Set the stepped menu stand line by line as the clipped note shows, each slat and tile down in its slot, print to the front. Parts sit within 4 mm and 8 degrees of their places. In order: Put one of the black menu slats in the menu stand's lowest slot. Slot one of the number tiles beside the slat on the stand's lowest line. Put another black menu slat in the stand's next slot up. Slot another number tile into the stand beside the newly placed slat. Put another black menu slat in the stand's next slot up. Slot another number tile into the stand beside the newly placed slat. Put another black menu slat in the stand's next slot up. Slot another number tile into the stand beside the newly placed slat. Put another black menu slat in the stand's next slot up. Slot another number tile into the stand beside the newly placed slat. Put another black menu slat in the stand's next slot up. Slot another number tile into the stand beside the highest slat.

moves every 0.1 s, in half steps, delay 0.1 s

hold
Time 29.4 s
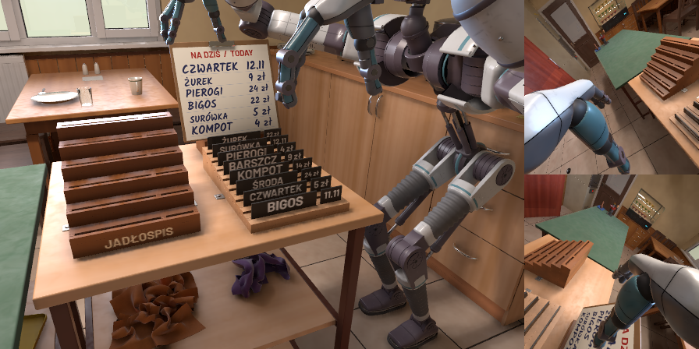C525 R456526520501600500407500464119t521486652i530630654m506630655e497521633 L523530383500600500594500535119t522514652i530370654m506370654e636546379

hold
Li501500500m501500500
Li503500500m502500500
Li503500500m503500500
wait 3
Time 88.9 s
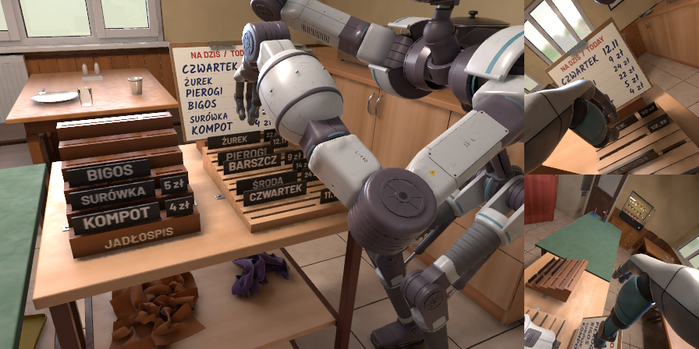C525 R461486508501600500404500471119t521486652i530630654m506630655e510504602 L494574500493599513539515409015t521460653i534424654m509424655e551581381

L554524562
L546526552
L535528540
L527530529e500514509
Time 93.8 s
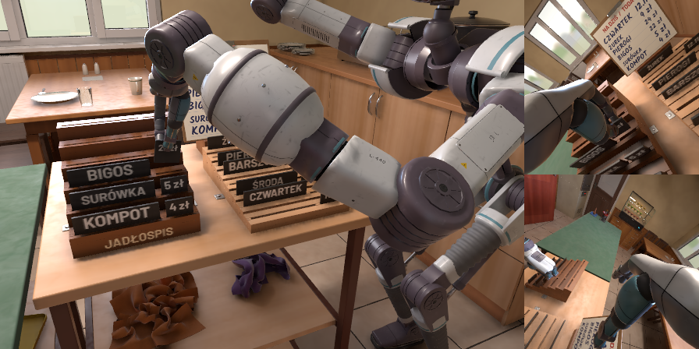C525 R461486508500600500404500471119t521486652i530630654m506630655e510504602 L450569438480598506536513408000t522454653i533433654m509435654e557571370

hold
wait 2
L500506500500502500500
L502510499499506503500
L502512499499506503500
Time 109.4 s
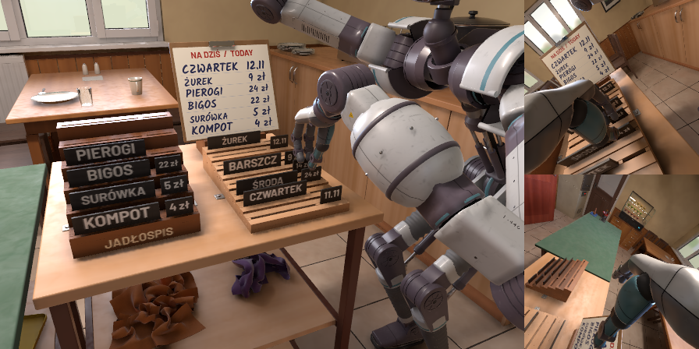C525 R461486508500600499404500471119t521486652i530630654m506630655e510504602 L529591463494599514539515409014t521459653i534424655m509425654e600592349

L500510500
hold
L500502500
hold
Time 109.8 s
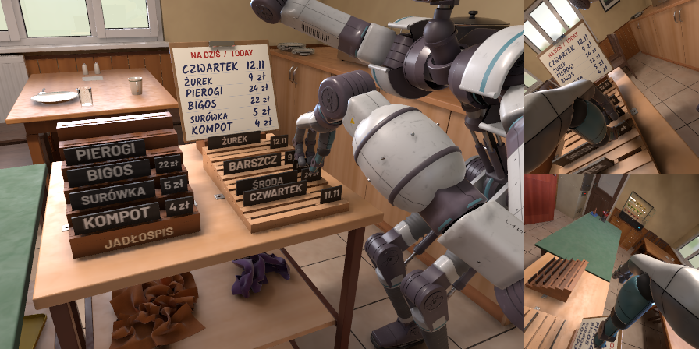C525 R461486508500600500404500471119t521486652i530630654m506630655e510504602 L530593463494599514539515409014t521459653i534424655m509425654e601593349

hold
L499508498t500498500i500503500m500502500
L499516498t500495500i500506500m500505500
L499514498t500495500i500506500
L499506498t500495500i500507500m500505500
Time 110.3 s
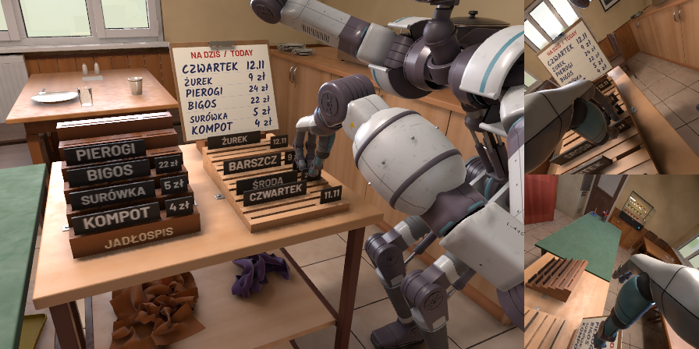C525 R461486508500600500404500471119t521486652i530630654m506630655e510504602 L530595462494599514539515409006t521455653i534429655m509429654e602594349

L500502500t500495500i500507500m500505500
Lt500500499i499502499m500505500
Lt500495498i499504498m500502499
Lt502485495i498507497m499504497
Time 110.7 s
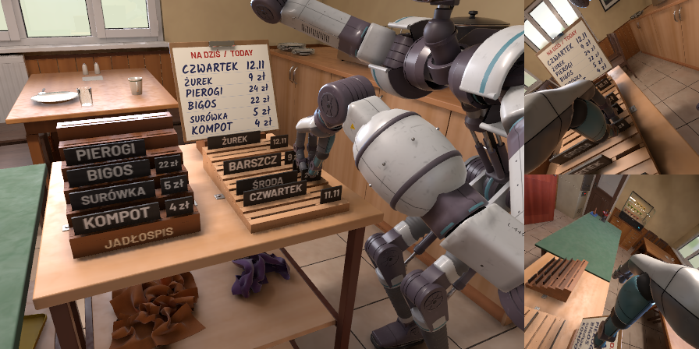C525 R461486508500600500404500471119t521486652i530630654m506630655e510504602 L530595462494599514539515409002t521455654i534433655m509432655e602594349

L500498500t503476492i498511496m499507495
L500492500t503476491i497512495m499510495
L500476500i497513495
L498456501
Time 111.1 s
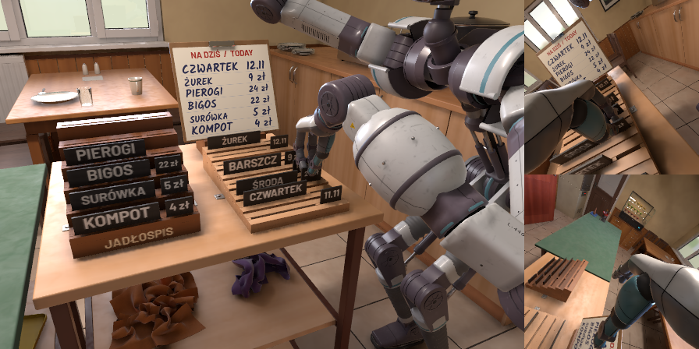C525 R461486508500600500404500471119t521486652i530630654m506630655e510504602 L530594462494599514539515409000t521452653i534433655m509432654e602594349

L487430498
L473414496
L450414491501500502500
L428426489499500503500
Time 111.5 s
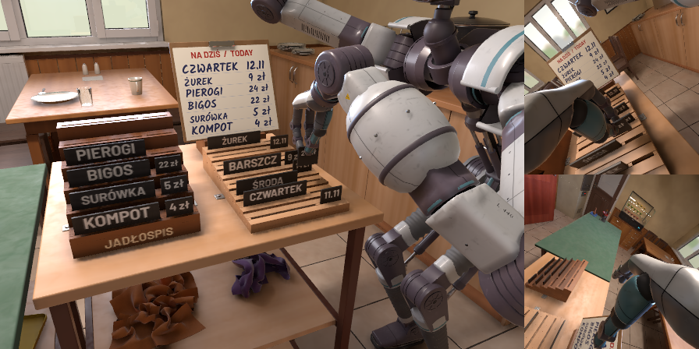C525 R461486508500600500404500471119t521486652i530630654m506630655e510504602 L526579462494599514539515409000t521452653i534433655m509432654e594588350

L410444485496500505500
L399460481495500507500e438468524
L394474480495500507500e445474525
L394480480495500507500e447478528
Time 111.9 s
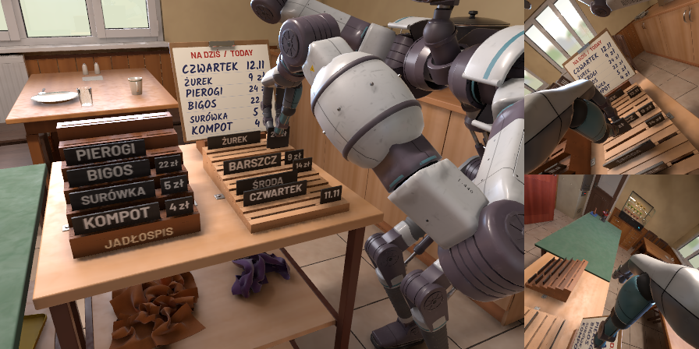C525 R461486508500600500404500471119t521486652i530630654m506630655e510504602 L506568458490599512538515409000t521452653i534433655m509432654e580581354

L392480481496500509500e448480530
L392482481496500509500e449478532
L392482481496498509500e450476534
L392482481496498509500e452474533
